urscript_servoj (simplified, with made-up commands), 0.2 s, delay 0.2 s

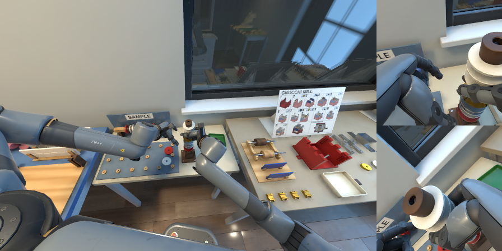R joints 15 21 -51 114 -5 -56 130, 529 84 228, 28 87 -41, 82 -43 -36, 5, tips 14 22 122, 23 42 120, 6 46 64, -14 42 57. L joints 75 82 -111 133 9 -44 144, 511 138 208, 13 -48 -87, -93 -37 7, 49, tips 17 -1 123, 28 -91 125, 6 -44 75, -13 -40 67. Torso joints 728. Head 8 47. Camera 129 12 715, 67 10 -73, 15 -99 0
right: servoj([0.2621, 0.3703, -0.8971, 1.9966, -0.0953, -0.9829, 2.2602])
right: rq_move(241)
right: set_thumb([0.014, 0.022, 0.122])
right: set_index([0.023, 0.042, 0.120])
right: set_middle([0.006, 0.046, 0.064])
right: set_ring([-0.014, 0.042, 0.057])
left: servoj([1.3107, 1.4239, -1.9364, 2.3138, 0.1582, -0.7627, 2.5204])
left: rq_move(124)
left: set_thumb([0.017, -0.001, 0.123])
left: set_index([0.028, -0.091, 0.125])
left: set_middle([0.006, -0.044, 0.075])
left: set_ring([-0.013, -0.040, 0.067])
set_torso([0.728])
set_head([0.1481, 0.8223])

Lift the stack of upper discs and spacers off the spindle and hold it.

right: servoj([0.2476, 0.3684, -0.9005, 1.9771, -0.1109, -0.9561, 2.2617])
right: rq_move(255)
right: set_thumb([0.017, 0.045, 0.117])
right: set_index([0.022, 0.029, 0.112])
right: set_middle([0.006, 0.045, 0.063])
right: set_ring([-0.013, 0.043, 0.057])
left: servoj([1.3104, 1.4245, -1.9364, 2.3150, 0.1570, -0.7637, 2.5209])
left: rq_move(123)
left: set_index([0.027, -0.091, 0.125])
